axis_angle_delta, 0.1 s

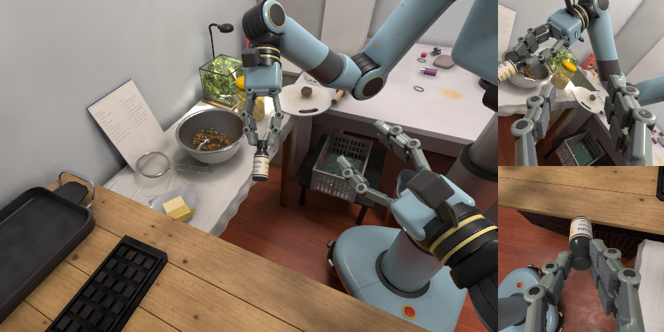R 529 -119 315, 27 64 -72, 87 -49 -11, 20. L 431 37 395, 5 -100 -2, -85 -5 53, 54. Camera 667 271 670, -18 -68 -71, -95 31 -5

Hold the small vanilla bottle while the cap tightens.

right position: -3.6 2.5 3.9; rotation: 0.71 -0.43 0.56 9.8; gripper: 0.0
left position: -3.2 1.3 1.7; rotation: -0.78 0.16 -0.61 8.2
